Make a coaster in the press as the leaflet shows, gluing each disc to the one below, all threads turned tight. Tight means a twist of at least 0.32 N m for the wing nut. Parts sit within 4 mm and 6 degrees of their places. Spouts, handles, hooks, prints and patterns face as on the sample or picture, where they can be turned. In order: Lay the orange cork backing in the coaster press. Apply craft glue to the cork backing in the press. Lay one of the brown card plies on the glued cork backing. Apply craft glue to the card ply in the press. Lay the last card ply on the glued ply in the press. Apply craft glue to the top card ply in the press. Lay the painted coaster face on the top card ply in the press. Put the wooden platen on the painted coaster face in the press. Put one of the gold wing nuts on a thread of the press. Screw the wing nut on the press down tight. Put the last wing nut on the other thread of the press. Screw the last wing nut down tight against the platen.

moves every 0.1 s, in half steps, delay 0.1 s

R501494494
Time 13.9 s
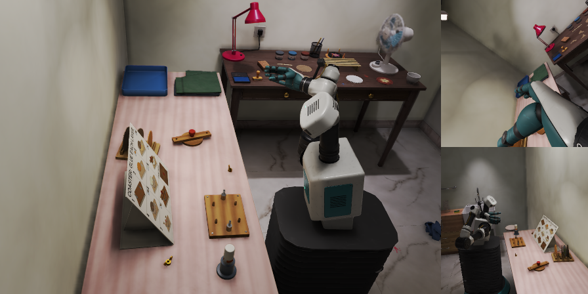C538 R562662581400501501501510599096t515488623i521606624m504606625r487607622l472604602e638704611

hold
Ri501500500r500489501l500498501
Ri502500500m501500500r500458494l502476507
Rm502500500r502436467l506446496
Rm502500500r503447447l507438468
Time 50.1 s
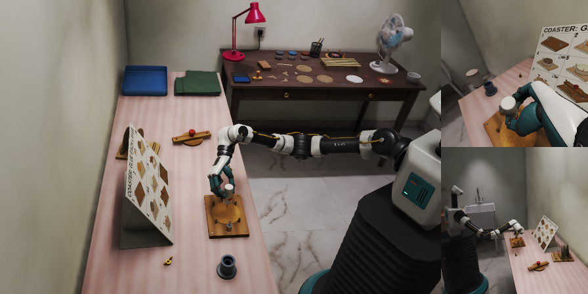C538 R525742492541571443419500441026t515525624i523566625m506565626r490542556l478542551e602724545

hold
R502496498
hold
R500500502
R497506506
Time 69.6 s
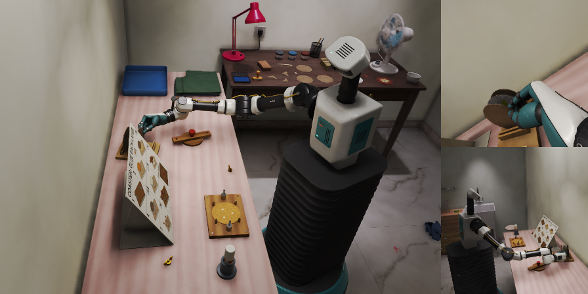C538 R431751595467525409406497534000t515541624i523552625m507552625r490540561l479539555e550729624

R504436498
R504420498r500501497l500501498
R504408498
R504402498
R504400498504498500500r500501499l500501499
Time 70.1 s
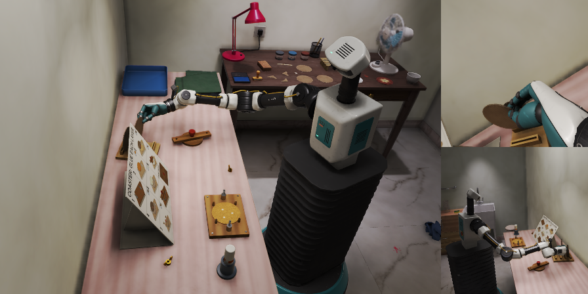C538 R431735595467526409406497534000t515541624i523552625m506552625r490541558l479540552e551725629

R504402494508498499500
R507410491518498500500
R509420485528500498500r499501499l500501499
R514428481534504499500
R516432479538508501500
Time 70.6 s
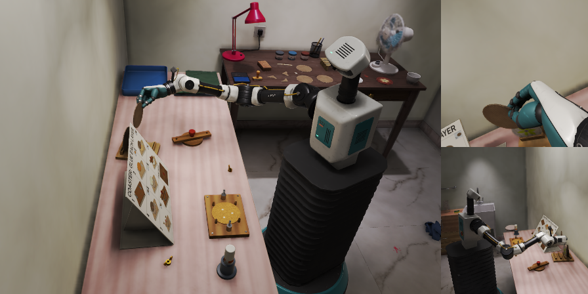C538 R432715593468539414406493533000t515541624i523552625m506552625r490542557l478542551e550719633

R520436478540512503500
R524438478538516507500
R530440478535518509500
R534440481533520513500
R538442481533524515500
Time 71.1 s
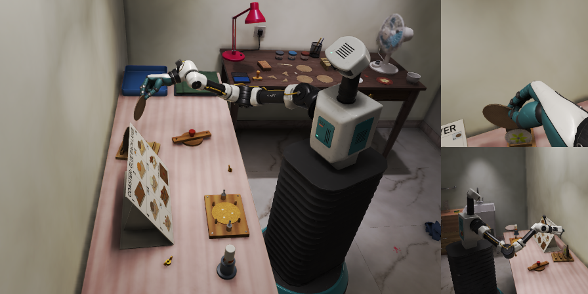C538 R436701590455561435411478540000t515541624i523552625m506552625r490542556l478542551e548719631

R544446482531524517500
R546450484527524518500
R547452486524524520500
R541462489519520518500
R531472493513514511500
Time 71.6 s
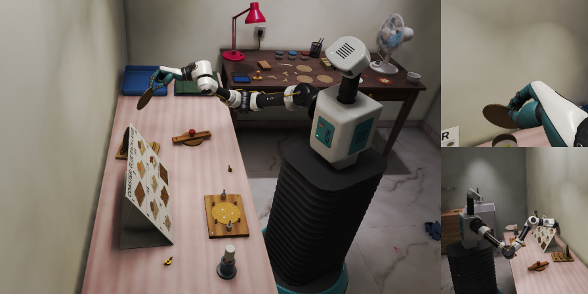C538 R446689587435565461426455549000t515541624i523552625m506552625r490542556l478542551e548724626

R518484498507508507500
hold
R504496498
R502496498500500500500
hold
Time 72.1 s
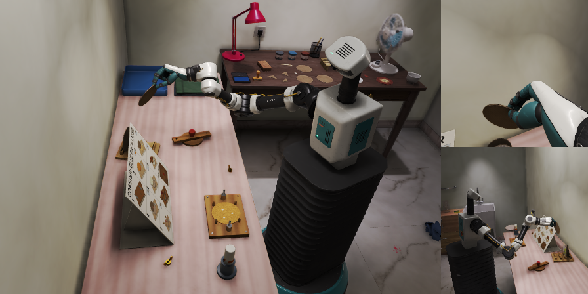C538 R448687587430563467430449551000t515541624i523552625m506552625r490542556l478542551e548726623

B500500501
B496502507
B488506519
B478511532
B470515545
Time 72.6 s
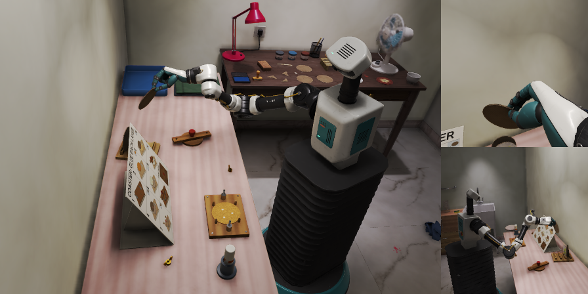C538 R449688581432564464428450548000t515541624i523552625m506552625r490542556l478542551e548726621

B463518556
R506494499 B458520564
B453522570
B450523575
B450524576
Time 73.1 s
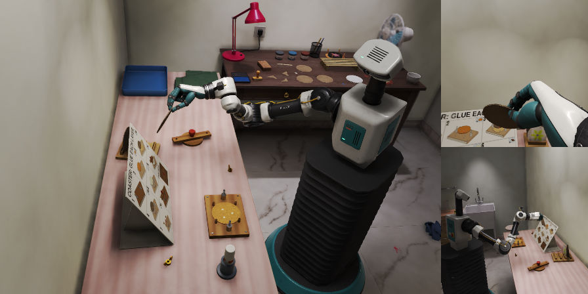C538 R472687540441563450419449531000t515541624i523552625m506552625r490542556l478542551e557726603

B450524576
B452522572
B456520566
B463518557
B470515547
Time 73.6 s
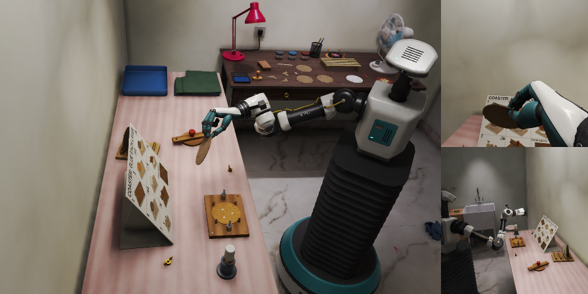C538 R507687501456563436414449509000t515541624i523552625m506552625r490542556l478542551e573726583

B478511534
B486507521
hold
hold
hold
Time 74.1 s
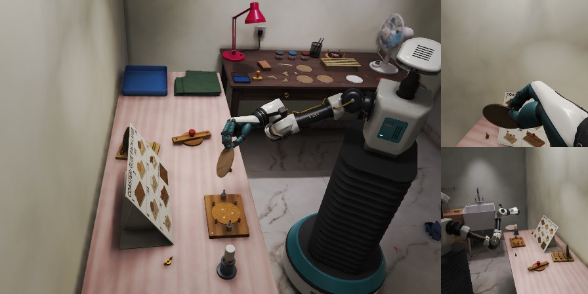C538 R521687491462563432414449501000t515541624i523552625m506552625r490542556l478542551e581727577

hold
R508492501t507540476i494477488r500501499
hold
hold
hold
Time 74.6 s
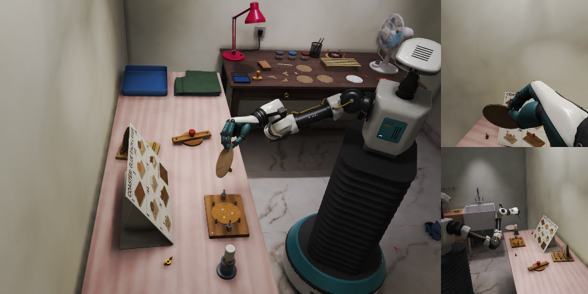C538 R521687490462563432414449501000t515541624i524552625m506552625r490543556l478542551e581727577

R502498500
R506506501502502504500
R508520501503506508500
R514546499509512515500
R518570498512518521500
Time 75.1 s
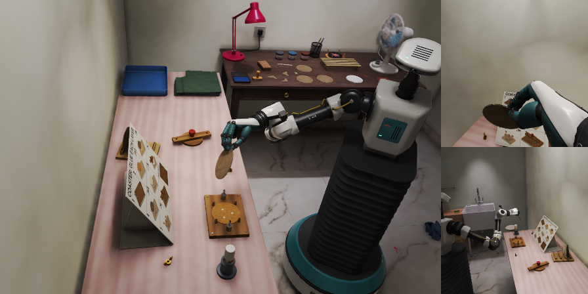C538 R521690491458563434416446502000t515541624i524552625m506552625r490543556l478542551e582728577

R522588498516520525500
R526594500518522528500
R530596503520524526500
R532594503522524526500
R534592501524522526500
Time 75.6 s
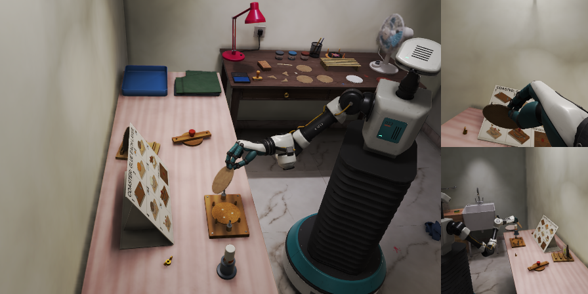C538 R526712491435560453430429507000t515541624i524552625m506552625r490543556l478542551e598747572

R536590501524522524500
R538590501526522522500
R538584499526520522500
R538580497526518522500
R536572497526514520500
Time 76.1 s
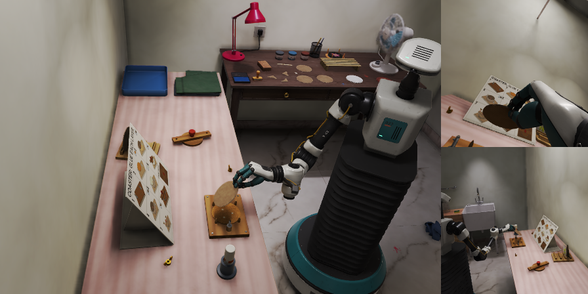C538 R534734493417552478447415502000t515541624i524552625m506552625r490543556l478542551e617760570

R528552498521510514500
R518530500513506509500
R508512501
hold
hold
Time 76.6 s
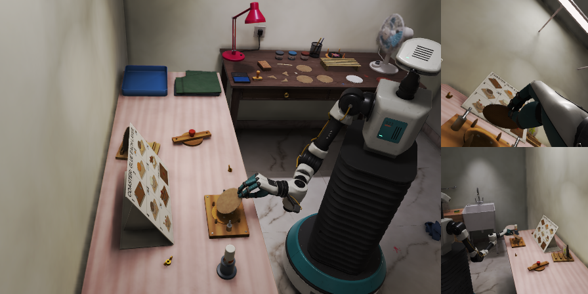C538 R538744493411545490455411495000t515541624i524552625m506552625r490543556l478542551e625763569

hold
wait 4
R502498502500502500500i494477487
hold
R502496500
hold
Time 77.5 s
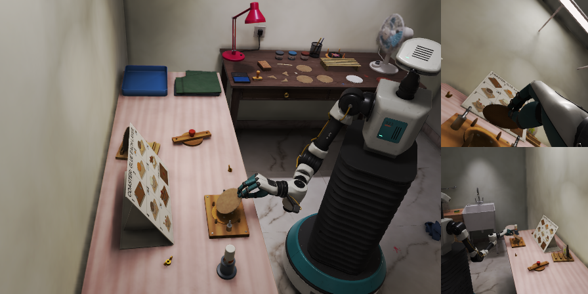C538 R538745493412546491455411495000t515540624i523551625m506552625r490543556l478542551e625763569

hold
R498502500
R492508499
R486514497498500500500
R484518495
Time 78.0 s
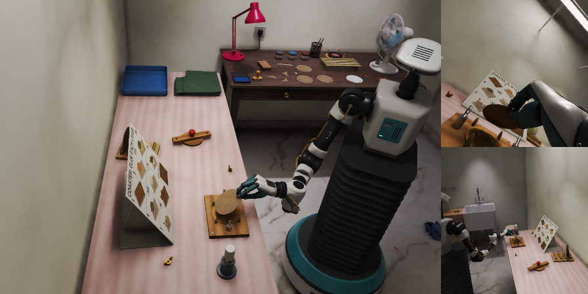C538 R537746492412546491455411495000t515540624i523551625m506552625r490543556l478542551e624763569

R488520497498498500500
R494520499
R498516500498500500500
R502510500t505531484i496482491m498485491
R502506500501500494500t502511496i499494497m499495497
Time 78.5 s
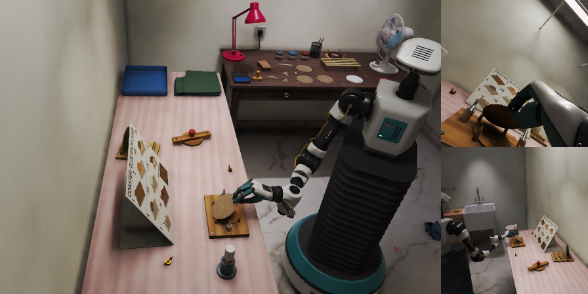C538 R534751492412546489454411496000t515540624i523551625m506552625r490543556l478542551e623763569

R502504502503500488500t500499500i500501500m500501500
R498508502504500478500t500497500i500503500m499503500
R496512502503500470500t500495500i500505500m500505500
R496514502505500464500t500484500i500517500m500518500r500498504l501498504
R498512502505500462500t500484500i500517500m500516500r500499503l500499503
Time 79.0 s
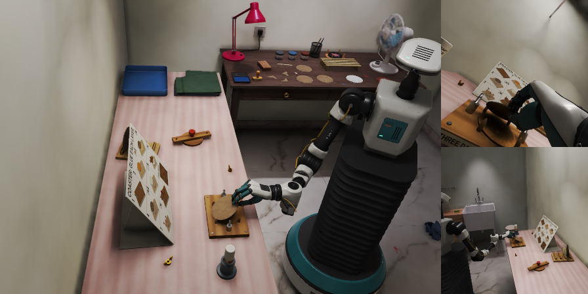C538 R534755492420560491441420494005t515536624i523556625m506556625r490543556l478542551e624763567

R500512502505500460500t500490500i500512500m500511500r500498507l501498506
R500514500504500458500i500503500m500502500r500499504
R500516500504500458500t500501500l500500503
R500516500503500460500r500500502l500500502
R500512500503500466500r500500502l500500502
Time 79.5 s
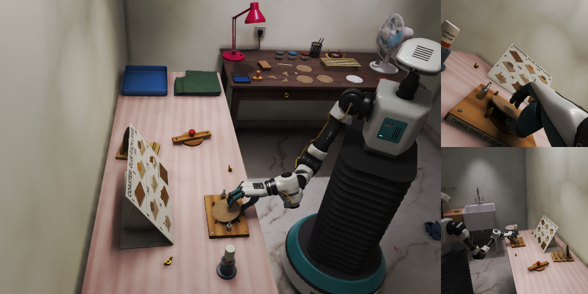C538 R534760492445583494417445491031t515524624i523569626m507569625r490540562l478540557e621761562

R500508500502500476500r500500502
R508506501501500486500r500500502
R514504503r500500502l501500501
R520502504
R520498502
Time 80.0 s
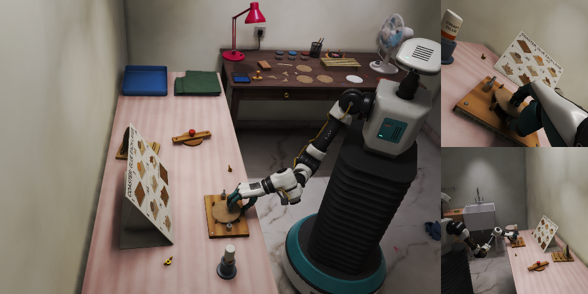C538 R535763492458591495410458490028t515527624i523569626m507569625r490540566l479540559e619759560

R522488502502500504500t499497501
R524476502499500510500
R528460504499500516500
R530450505498500520500
R528448502498500522500
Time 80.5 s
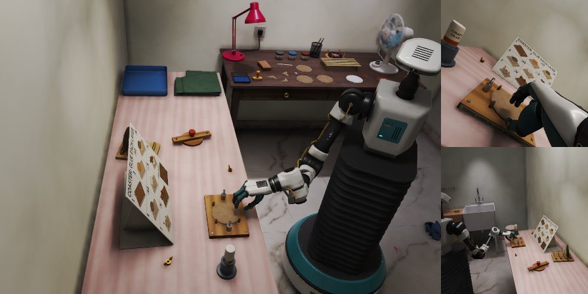C538 R540759493452588495413452490030t515524624i523569626m507569625r490540566l479540560e623761560

R524458502498500518500
R514472501499500512500
hold
hold
hold
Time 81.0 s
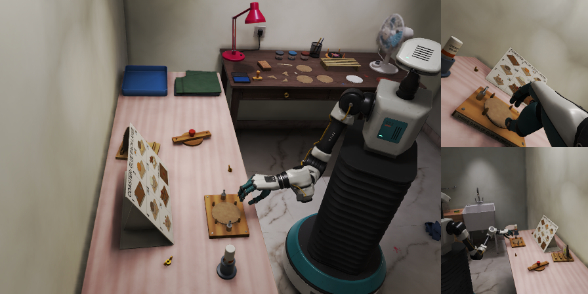C538 R544752493443582494419443491030t515524624i523569626m507569625r490540566l479540560e627763560

hold
R499494492496498498500t500495500i501506500m500506500
R494492481492496495500t500493500i501508500m500508500
R485486461485494491500
R477482442477490486500
R470480429471488481500
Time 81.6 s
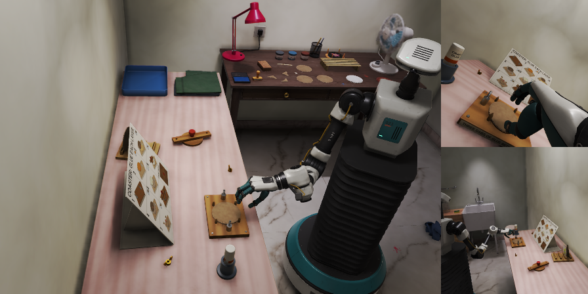C538 R542751488447584486416446492044t515518624i524577626m507577625r490540566l479540560e625762558

R468482425470486479500
R468484425470486477500
R466488429470486475500
R466494433472488474500
R465496437472490474500
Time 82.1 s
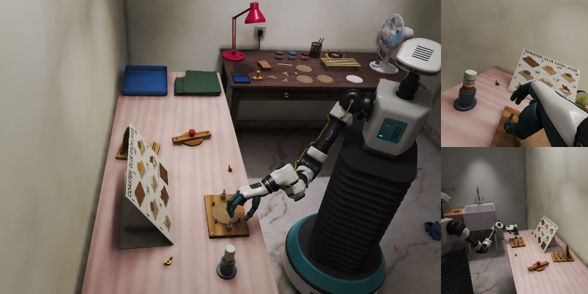C538 R534748468467586461408462494045t515517624i524577626m507577625r490540566l479540560e616754548

R467494441472490474500
R467488443472490472500
R467480443472492472500
R471472443474492472500
R479470446476492472500
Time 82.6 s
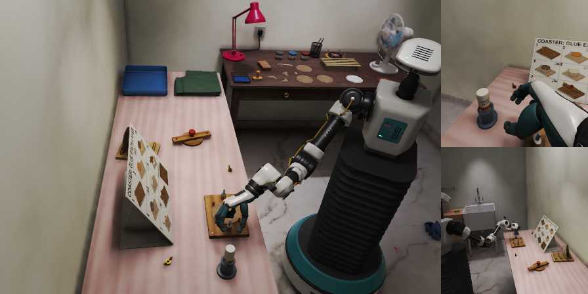C538 R526746452491580441402484493045t515517624i524577626m507577625r490540566l479540560e607743539

R484468450478494474500
R489474463484496481500
R496482476489496489500
R501488490494498496500
hold
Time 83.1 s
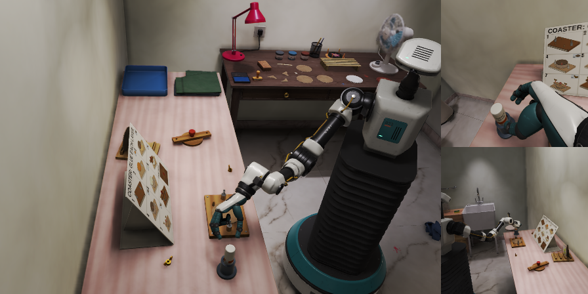C538 R523741442508571430401500489045t515517624i524577626m507577625r490540566l479540560e602732532

hold
R504496500500500500500
hold
R504500498
R503504494
R505512486
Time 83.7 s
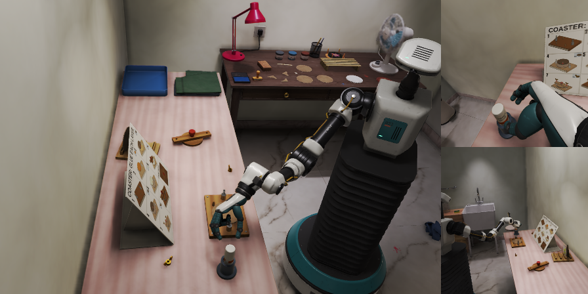C538 R524741442508571430401500489045t515517624i524577626m507577625r490540566l479540560e602732531

R506520476
R508528473
R507526470
R506522474
R506520478
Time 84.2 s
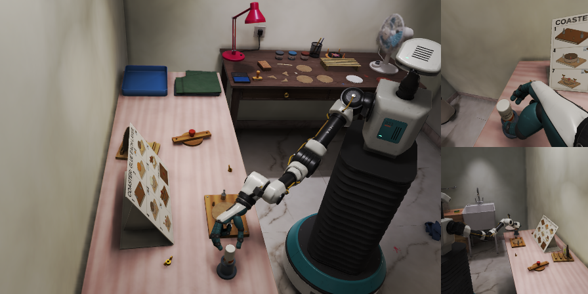C538 R524748436508571430401500489045t515517624i524577626m507577625r490540566l479540560e604730527

R506516482t500506500i499494500m500495500
R505510486
R505504492t500506500i500494500m500495500
Rt500505500i500494500m500495500
Rt500504500i500494500m500495500
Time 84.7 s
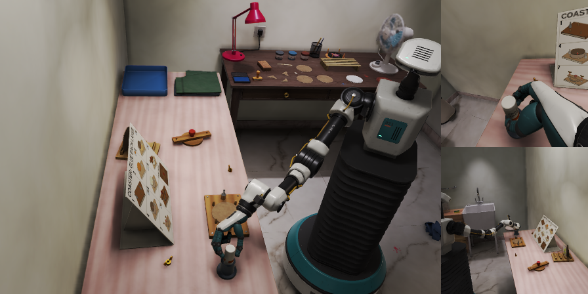C538 R525752432508571430401500489034t515523624i524571626m507572625r490540566l479540560e605727524

Rt500504500i500494500m500495500
Rt501500500i500499500m500495500
Rt501503499i500497499m500499499
Rt501508498i499495499m500498499r500500499l500500499
Rt501514497i499493498m500496498r500500497l500500497
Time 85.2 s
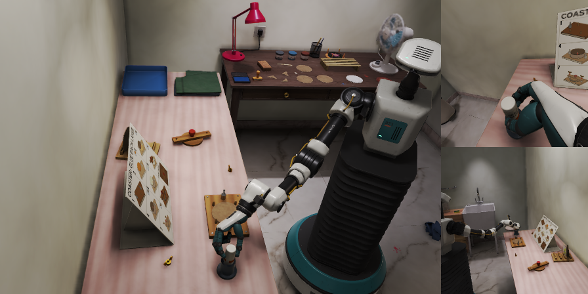C538 R525752432508571430401500489028t515524625i524567626m507568625r490540566l479540560e605727523

Rt501514496i499493498m499495498
Rt501514497i499492498m499494498r500500497
Rr500500497l501501498
Rl501501498
Rr500500497l501501498
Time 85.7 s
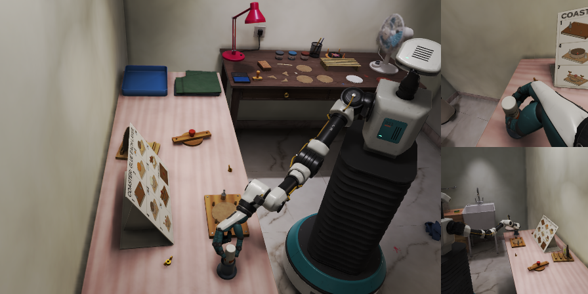C538 R525752432508571430401500489026t515526624i524567626m506567625r490540561l479540556e605727523

Rr500500497l500500498
hold
R504494502r500501497l500500498
R504488502
R504480502
R504462500r500501499l500501498
R504446502
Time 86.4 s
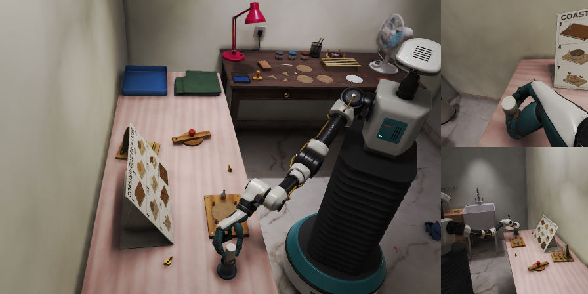C538 R525750432508571430401500489026t514526624i524567626m506567625r490541557l479541552e605727524

R502436504
R499436514500502500500r499501499
R495440534500508500500
R491446555502512500500
R491464582502518500500
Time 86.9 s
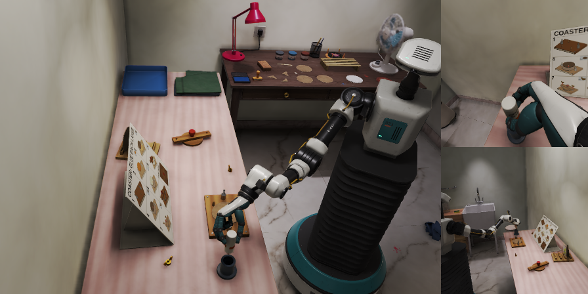C538 R524736436505571429400500492026t514526624i524567626m506567625r490542556l478542551e604726524

R492474598500522500500
R497492608500526498500
R499498610500526498500
R503508609500526500500
R507512609500526500500
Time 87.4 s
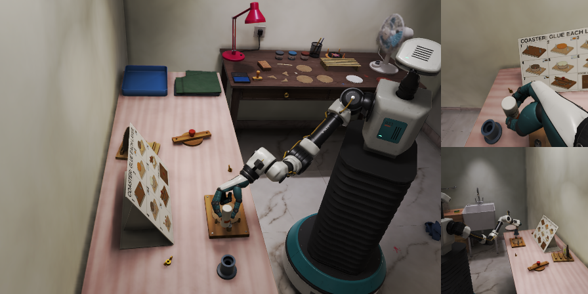C538 R521733460492571430401501512026t514526624i524567626m506567625r490542556l478542551e600737539

R513518607500528500500
R519520606500528500500
R523524600500526500500
R526524591500522500500
R522518566500516500500
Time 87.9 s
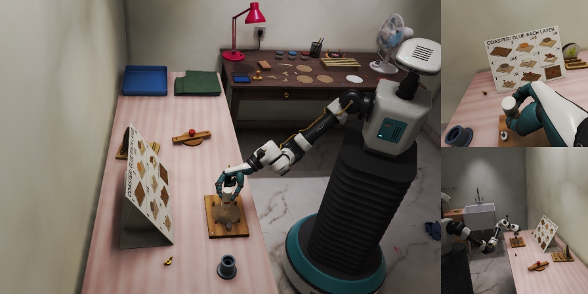C538 R524738485476571433406500534026t514526624i524567626m506567625r490542556l478542551e598747563

R516510542500512500500
R510502519
R505500506
hold
hold
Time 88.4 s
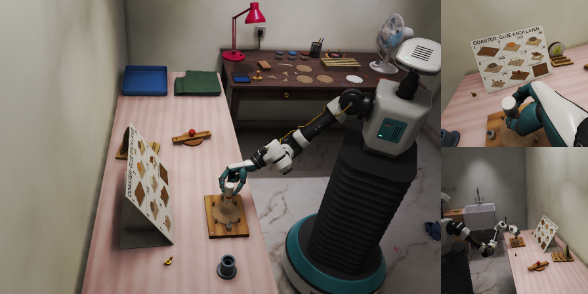C538 R526740493471570435409500540026t514526624i524567626m506567625r490542556l478542551e598748574

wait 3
R502496500
hold
hold
R502496500
hold
hold
R498502502
R492506499502500498500
R484514499
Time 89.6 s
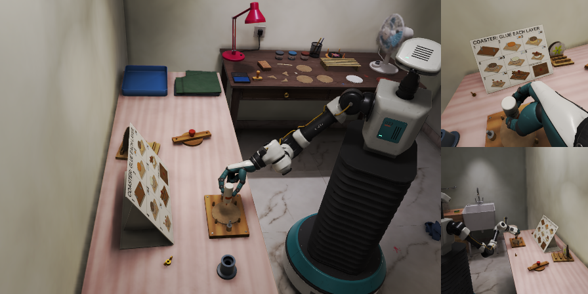C538 R525741492471571435408500540026t514526624i524567626m506567625r490542556l478542551e598748574

R480518496
R478524496
R480522498502500498500
R486520499
R494516499
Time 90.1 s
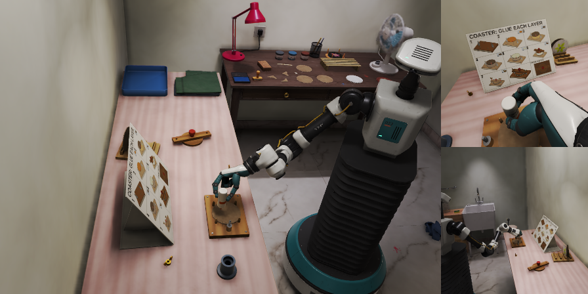C538 R520747492473572437408501540026t514526624i524567626m506567625r490542556l478542551e598748572

R500512500
R502506502
hold
R504496500
R514486495
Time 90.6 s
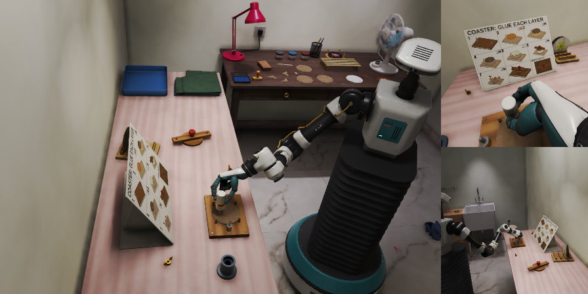C538 R519750492473573437408501540026t514526624i524567626m506567625r490542556l478542551e599748572

R527480490
R542482482
R550492478
R540504483
R525510490
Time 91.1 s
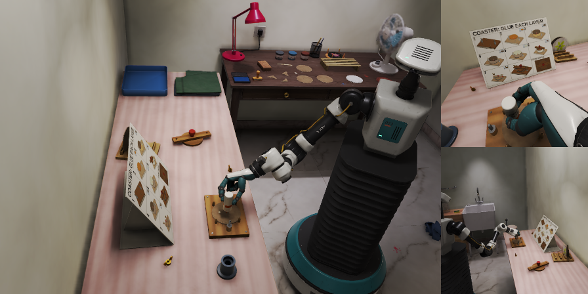C538 R527748488473572437408501540026t514526624i524567626m506567625r490542556l478542551e603751568

R510508497i499491498m501495499r500501500
R506500501
R501488512
R500480528
R498482546
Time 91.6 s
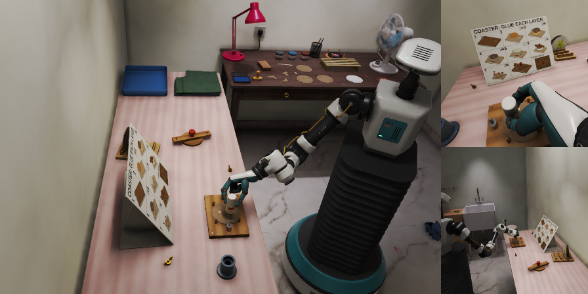C538 R529749488473572437408501540026t514526624i524566626m507568625r490543556l478542551e605753568

R497494554
R498504542
R500512524
R503508510
R502500504
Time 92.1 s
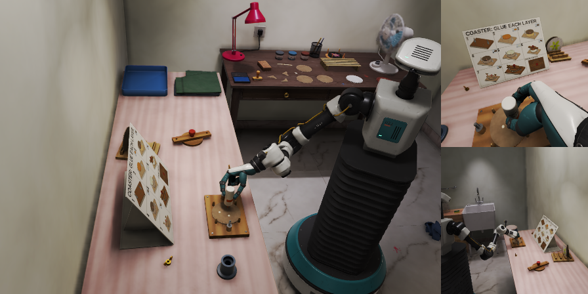C538 R528750498473572437408501540026t514526624i524566626m507568625r490543556l478542551e600749582

R498480502
R492466503t503513497
R477448506
R465442509
R461442511
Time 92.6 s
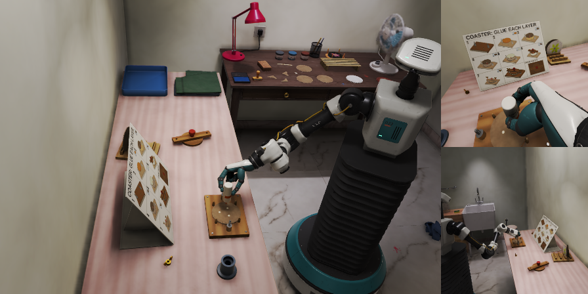C538 R525744498473572437408501540026t515526624i524566626m507567625r490543556l478542551e596746583

R465452511
R475466508
R486478505
R496486502
hold
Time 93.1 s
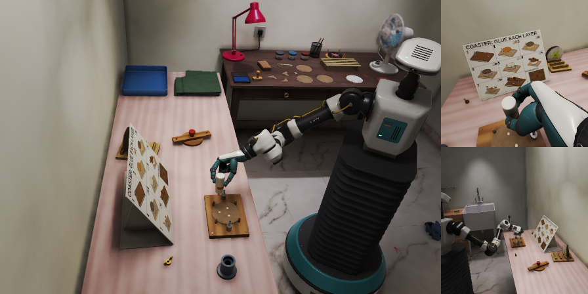C538 R517736500473573437408501540026t515526624i524567626m507567625r490543556l478542551e589738584

hold
hold
R501498490498498500500
R500500474498492500500
R501502444498484500500
R501502418496476502500
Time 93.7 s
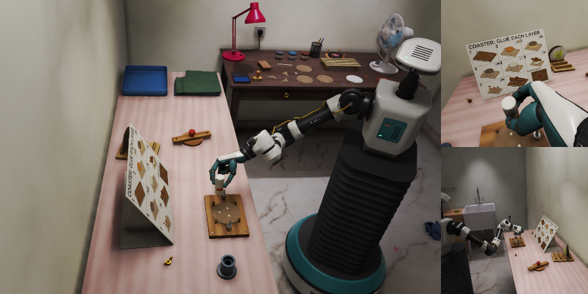C538 R517736497475572435407501537026t515526624i524567626m507567625r490543556l478542551e589739581

R503504398496472502500
R503504392496472502500
R507504390498470502500
R509504390498472502500
R514506389500472504500
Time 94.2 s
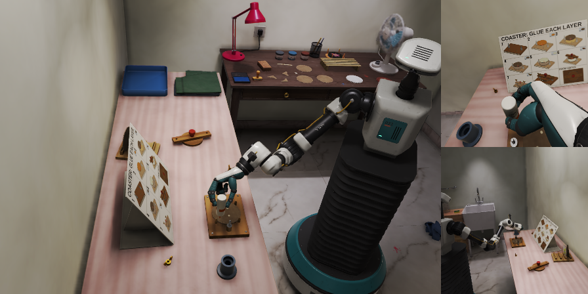C538 R518738471491571430401502514026t515526624i524567626m507567625r490543556l478542551e596742558

R515506391500472504500
R517506395500474502500
R518502405500478502500
R516500429500482502500
R512498457500488502500
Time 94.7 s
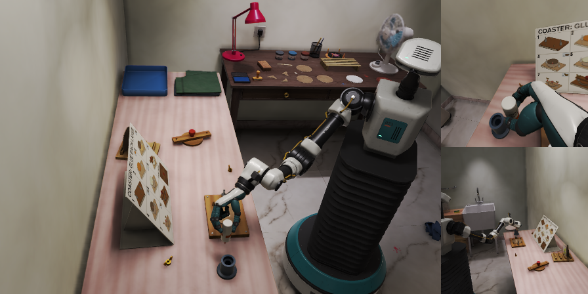C538 R523741446506571429400501493026t515526624i524567626m507567625r490543556l478542551e601735536

R506498482
hold
R504496500
hold
hold
R503494494
